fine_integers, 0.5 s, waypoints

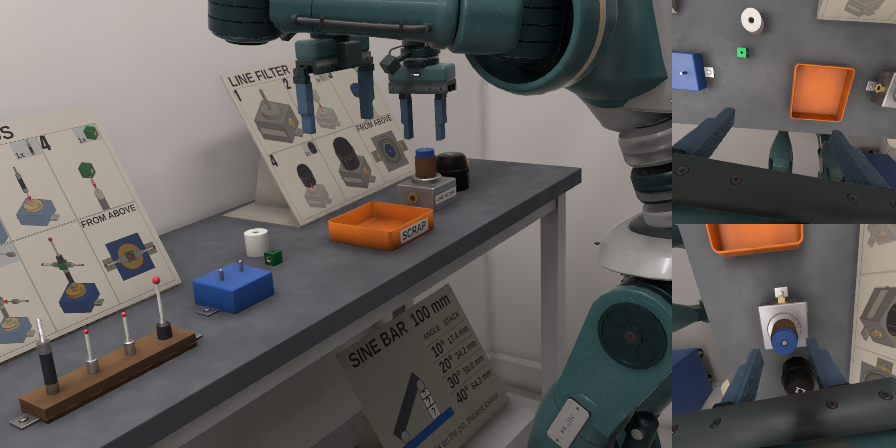R 462 -60 135, 0 0 -100, 96 28 0, 51. L 400 202 213, 0 0 -100, 0 -100 0, 110. Base. Camera -503 1033 428, 71 -64 -30, -68 -73 -8
46167,-5970,13508,-18913,-25082,-46,5120,40037,20198,21311,-31413,-14,3,11000,0,0,0

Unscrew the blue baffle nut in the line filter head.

46175,-5914,10691,-18868,-25098,-183,5120,40035,20204,21317,-31416,-17,2,11000,-21,16,0
